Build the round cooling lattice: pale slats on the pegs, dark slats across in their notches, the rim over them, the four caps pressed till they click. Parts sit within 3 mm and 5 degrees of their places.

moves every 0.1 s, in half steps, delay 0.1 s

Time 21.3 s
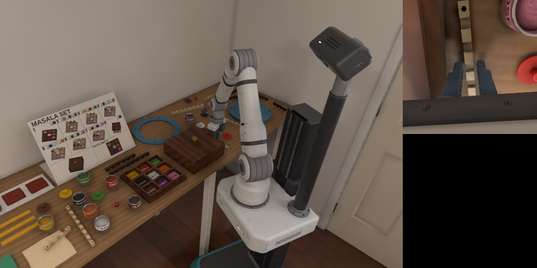C536 R528749576500600500558500581020e543613525

R500508500
hold
hold
R500500500500500500480
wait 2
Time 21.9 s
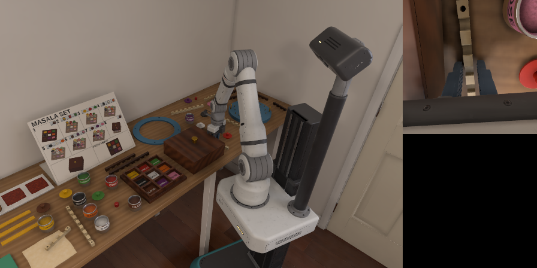C536 R528751576500600500558500581020e543614526

hold
hold
hold
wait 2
R499484498
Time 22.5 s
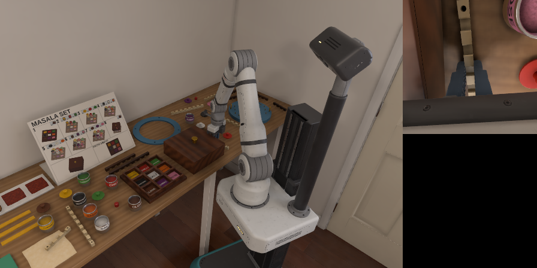C536 R528751576500600500558500581011e543614526

R499466498
R500434500
R507412506500504500500
R531412532500516500500
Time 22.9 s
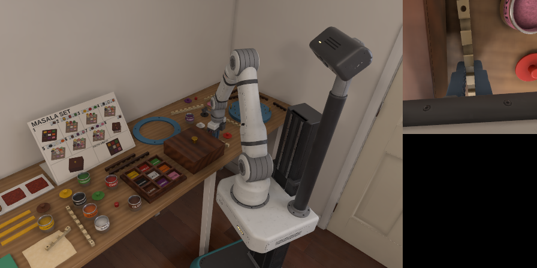C536 R528741577500600500558500581011e545608518

R559430561498532501500
R579460586498548501500
R586482593499560498500
R589494594501568497500
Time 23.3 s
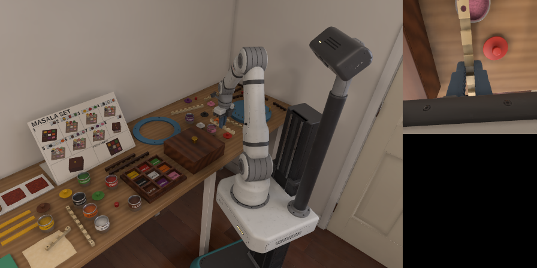C536 R541728590499600500578501563011e552609521

R588498593502572499500
R585500590500574500500
R581500587500576500500
R581500587502576499500
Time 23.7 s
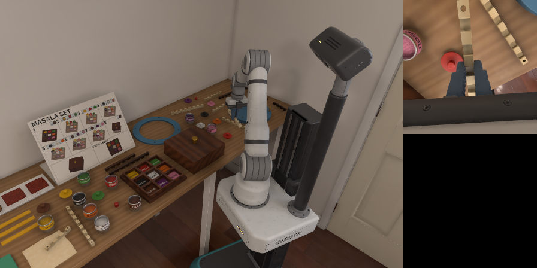C536 R559728609500600499599501515011e560617533

R582500589502574499500
R585500590500574500500
R585500592500572500500
R586502593502568499500
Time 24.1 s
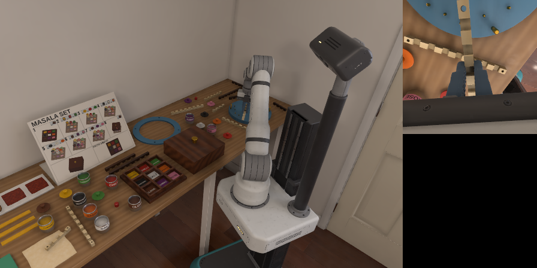C536 R576728627499600499592500462011e568629545

R585506590502560499500
R573514577502546499500
R557520562502530499500
R535522540502516499500
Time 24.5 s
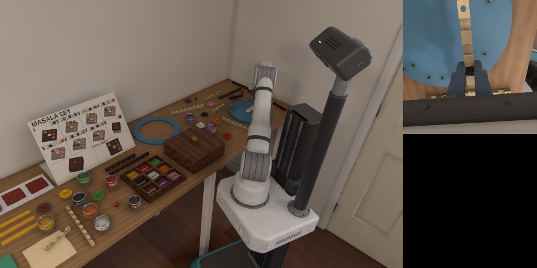C536 R593730644500600500571500429011e576647557

R518520521
R505512507500502500500
R501504502
hold
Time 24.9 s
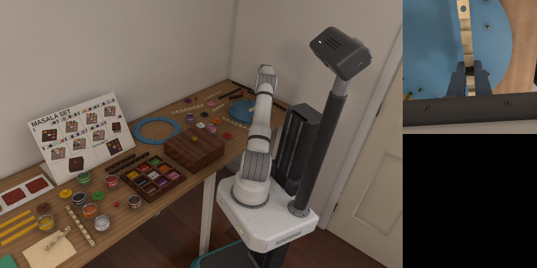C536 R597734648500600500567500426011e578652559

hold
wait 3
R497498499
hold
hold
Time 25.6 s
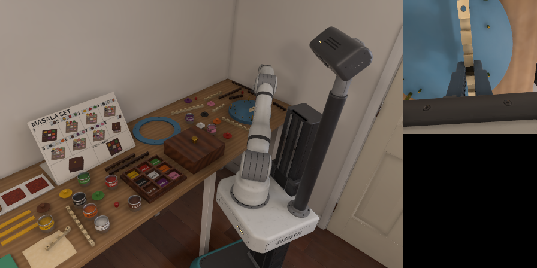C536 R596733648500600500567500426011e578652559

hold
R502514499
R504528498499500498500
R506540498501502497500
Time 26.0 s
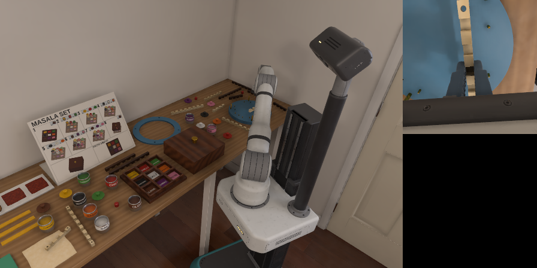C536 R597736648500600500567500426011e578653560

R504542498
R501534497
R500526500
R500520500
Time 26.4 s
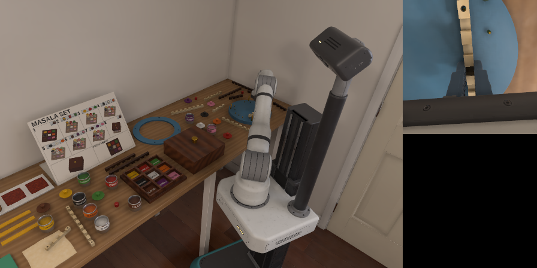C536 R597744648501600500566500425011e578655561

R500516500
R500508500
hold
hold
R500502500500500500510
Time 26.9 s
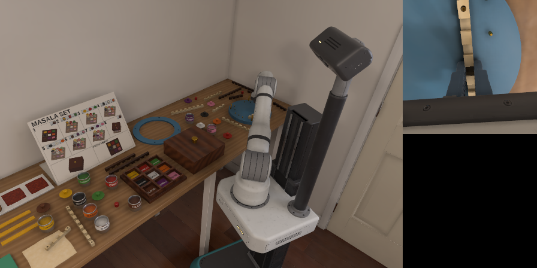C536 R597746648501600500566500425011e578656561

R500502500500500500508
hold
hold
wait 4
R500484500
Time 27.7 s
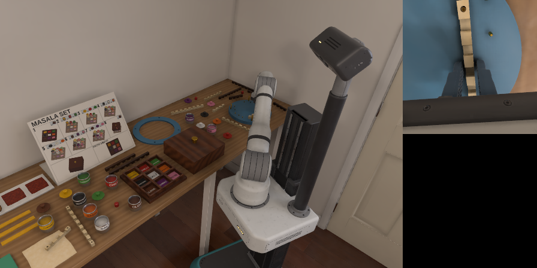C536 R597746648501600500566500425019e578656561

R500464500
R494434496
R484412487
R458410468500498500500
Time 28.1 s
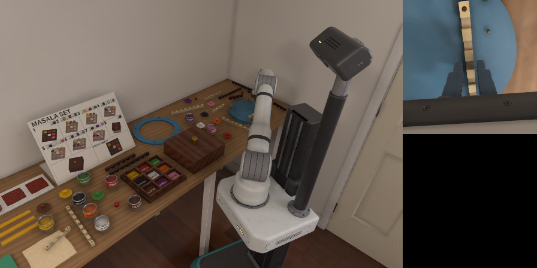C536 R597736647501600501566500425019e577650558

R430424445
R409452430
R398476425498498501500
R394494422498496501500
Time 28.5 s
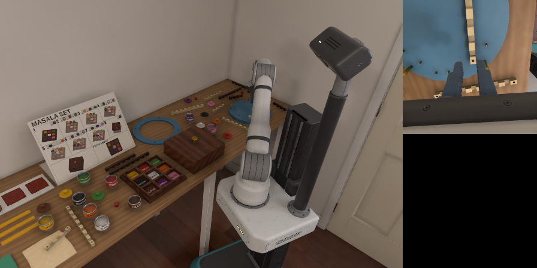C536 R581723636501600501567500426019e568630547

R394500422
R395500419500496500500
R396500421498496501500
R396500421498496501500
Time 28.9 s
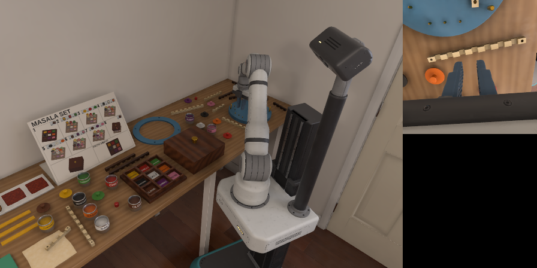C536 R559723620501600501569500428019e558618535

R394502422498496501500
R396500421498496501500
R396500421498496501500
R397500423500494500500
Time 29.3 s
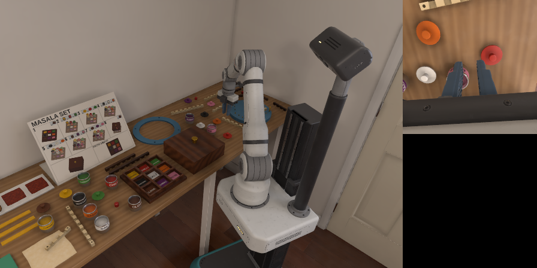C536 R537723604501600500571499430019e549611524

R394500422500494500500
R394500422
R397500423498496501500
R397500423499494503500
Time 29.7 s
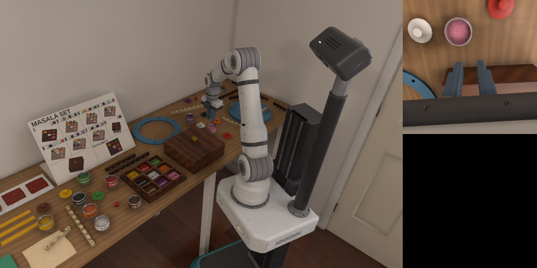C536 R515723587502600501573499432019e540607515

R395500423499494503500
R396500421498494501500
R398500420
R401500417498496501500
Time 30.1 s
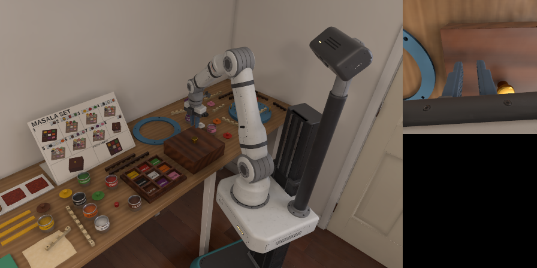C536 R493723571501600501576499435019e533606507

R402500414499494503500
R404500413499494503500
R406500410498494501500
R409500406498494501500
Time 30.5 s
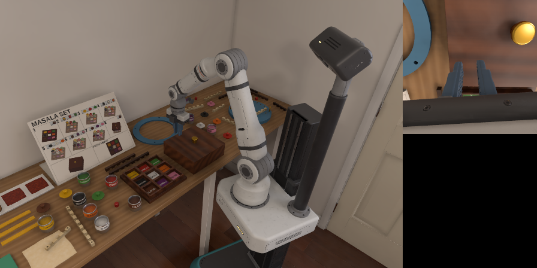C536 R473723553501600501579500438019e525606500

R411500406500494500500
R414500402
R417500399498496501500
R421500397499494503500
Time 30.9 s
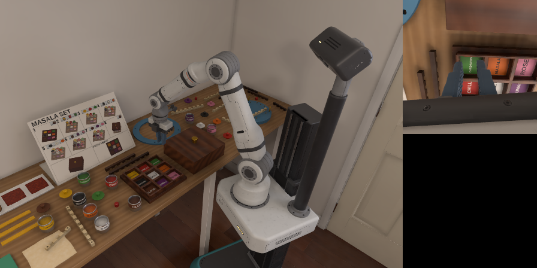C536 R455723532501600501581500441019e518607493

R422500396499494503500
R423500394498494501500
R423500394498494501500
R422500394
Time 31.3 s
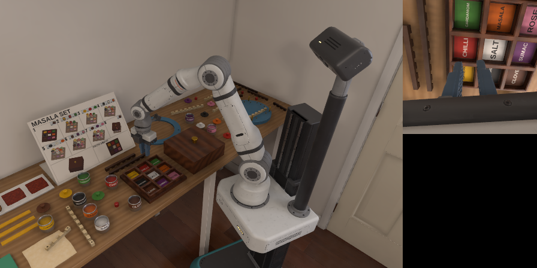C536 R439723510501600501583500445019e510609485

R423500394498496501500
R423500394498494501500
R424500396
R422498394498496501500
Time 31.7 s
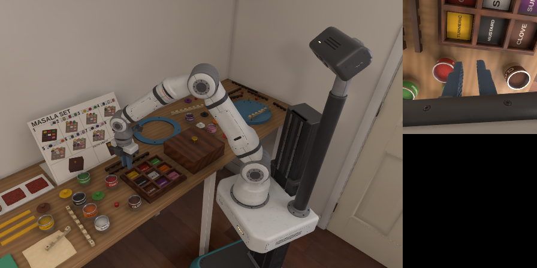C536 R423723488501600501585500448019e500614476

R423500394498496501500
R423500394498496501500
R423500394500496500500
R423500394500496500500
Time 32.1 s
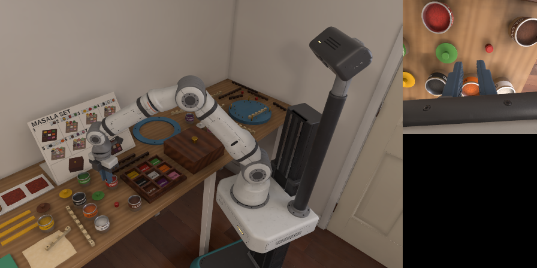C536 R407723465501600500586500450019e489623467

R423500394498496501500
R424502396499496503500
R424508396499496503500
R428524398498496501500
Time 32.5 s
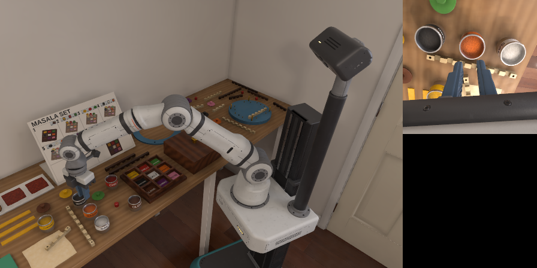C536 R391723443500600501588500452019e478639456

R433540407
R450556430500498500500
R468562455
R483550481499498503500
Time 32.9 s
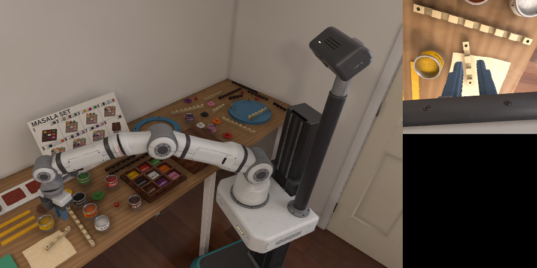C536 R379733426501600501589499454019e468661447

R493534494
R499514498
R500506500
hold
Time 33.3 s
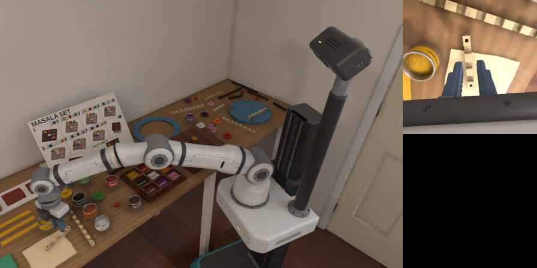C536 R378739424500600500589500455019e467663447

hold
hold
hold
R500512500
R498526501500502500500
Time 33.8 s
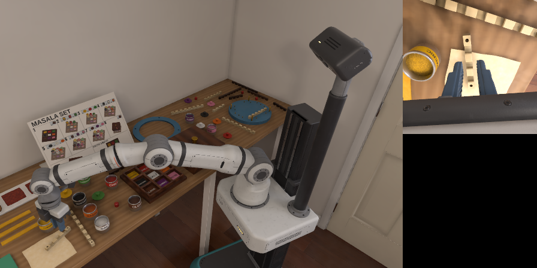C536 R377740424500600500589500455019e467664447

R496542500
R496548500
R498540501
R498524501
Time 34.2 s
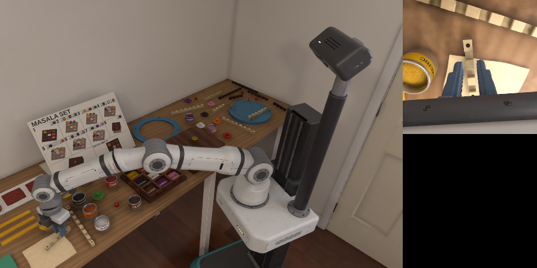C536 R377749424500600500589500454019e465669447

R500510500
hold
hold
R500498500500500500481
hold
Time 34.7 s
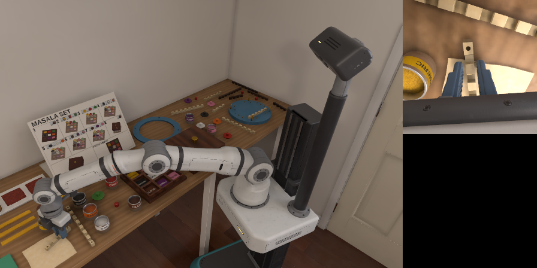C536 R377750424500600500589500454019e465669447

hold
hold
hold
hold
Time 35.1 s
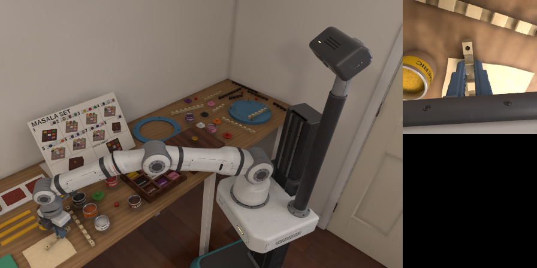C536 R377750424500600500589500454011e465670447

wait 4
R503500501
hold
hold
hold
R500492500
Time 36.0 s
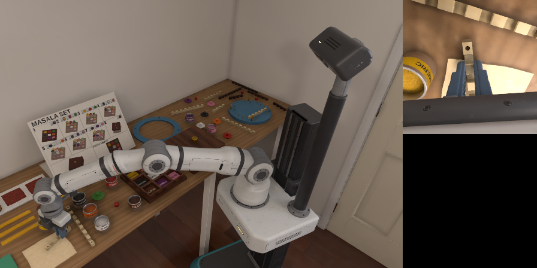C536 R377750424500600500589500454011e465669447

R500482500
R500466500
R502460499
R502464499
